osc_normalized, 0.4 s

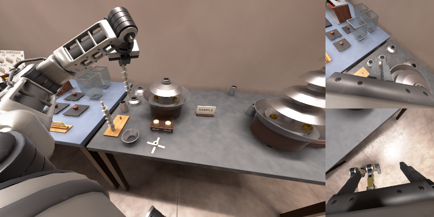R 387 -309 254, 0 0 -100, 0 -100 0, 110. L 456 468 330, 39 66 -64, 86 -52 0, 7. Base. Head 31 38. Camera 114 45 468, 67 41 -61, 52 -85 0

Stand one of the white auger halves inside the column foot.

[0.000, 0.000, 0.000, 0.000, 0.000, 0.000, -1.00, 0.294, -0.305, 0.310, 0.000, 0.000, 0.000, 1.00, 0.000, 0.000, 0.000, 0.000, 0.000]
